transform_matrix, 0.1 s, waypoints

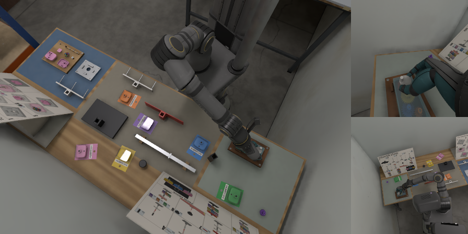R 177 487 854, -54 21 -82, 42 91 -5, 15, tips 13 20 105, 13 58 105, 5 38 54. Base. Camera 493 375 1640, -20 -26 -95, -75 66 -2
matrix: -0.730 0.422 -0.537 0.177 0.371 0.905 0.207 0.487 0.573 -0.048 -0.818 0.854; gripper: 0.015; thumb: 0.013 0.020 0.105; index: 0.013 0.058 0.105; middle: 0.005 0.038 0.054
base: 0.000 0.000 0.000

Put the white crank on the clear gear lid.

matrix: -0.730 0.422 -0.538 0.178 0.371 0.905 0.208 0.487 0.574 -0.048 -0.817 0.850; gripper: 0.013; thumb: 0.014 0.020 0.105; middle: 0.005 0.037 0.054
base: -0.001 0.000 0.000
